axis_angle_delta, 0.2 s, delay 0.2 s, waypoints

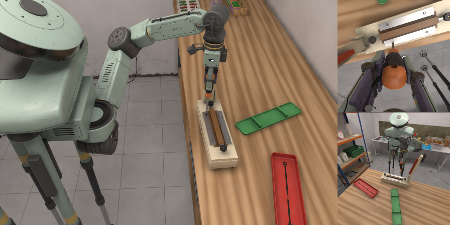R 615 191 242, 0 0 -100, -25 -97 0, 31. Base. Camera 438 -662 889, 2 73 -68, 100 -4 -1

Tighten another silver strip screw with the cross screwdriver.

position: 0.1 0.1 0.0; rotation: 0.00 -0.01 1.00 27.9; gripper: 2.2
base: 0.0 0.0 0.0
